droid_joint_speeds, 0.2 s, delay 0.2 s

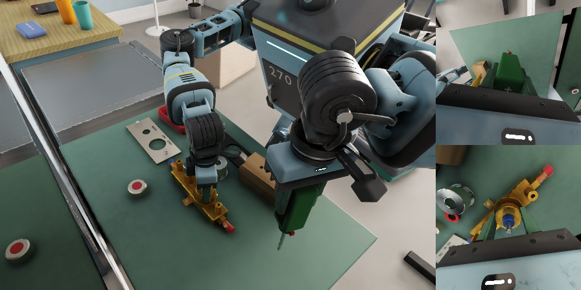R joints 112 -3 -97 71 -90 84 -75, 501 78 908, 0 0 -100, 51 86 0, 50. L joints 143 53 -100 93 109 -103 109, 499 327 1137, -1 0 -100, 93 -37 -1, 42. Torso joints 432. Base. Camera 767 456 1517, -45 -56 -69, -79 61 2

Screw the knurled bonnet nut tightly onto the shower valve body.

[0.04, -0.01, -0.06, 0.00, 0.06, -0.05, 2.23, 0.64, 0.00, 0.00, 0.00, 0.00, 0.00, 0.00, 0.00, 0.73, 0.000, 0.000, 0.000, 0.00]
